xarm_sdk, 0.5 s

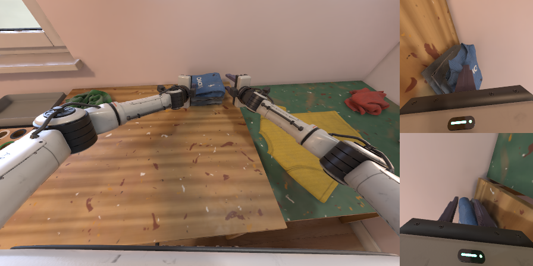R 810 -132 905, 93 25 -25, -25 -3 -97, 50. L 796 44 889, 91 -20 -37, 37 -8 93, 0. Base. Camera 146 1 1303, 63 1 -77, 1 -100 0
right.set_servo_cartesian([810.1, -131.5, 904.6, -104.3, 2.2, -75.3])
right.set_gripper_position(331)
left.set_servo_cartesian([796.4, 43.7, 888.9, 111.9, 0.4, 77.5])
left.set_gripper_position(0)
base.move(0.0, 0.0, 0.0)

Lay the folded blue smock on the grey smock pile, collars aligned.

right.set_servo_cartesian([807.4, -134.4, 909.8, -104.5, 2.2, -75.3])
left.set_servo_cartesian([795.9, 43.7, 897.4, 112.0, 0.1, 77.8])
